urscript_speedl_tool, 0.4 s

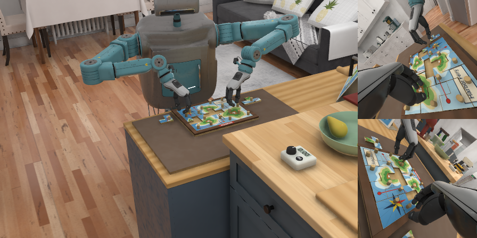R -39 901 1756, 0 100 0, 78 0 -62, 18, tips 15 30 125, 24 64 126, 6 63 126. L 191 901 1796, 0 100 0, 68 0 73, 18, tips 15 -30 125, 24 -63 125, 7 -64 125. Base. Camera 968, -3 48 88, 100 6 0

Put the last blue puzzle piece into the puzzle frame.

speedl(in_tool([-0.083, -0.098, 0.016, 0.00, 0.00, 0.00]), a=5) # right
rq_move(206) # right
set_thumb([0.000, 0.000, 0.000]) # right
set_index([0.000, 0.000, 0.000]) # right
set_middle([0.000, 0.000, 0.000]) # right
speedl(in_tool([0.005, 0.230, -0.004, 0.00, 0.01, 0.77]), a=5) # left
rq_move(206) # left
set_thumb([0.000, 0.000, 0.000]) # left
set_index([0.000, 0.000, 0.000]) # left
set_middle([0.000, 0.000, 0.000]) # left
set_base([0.000, 0.000, 0.000])
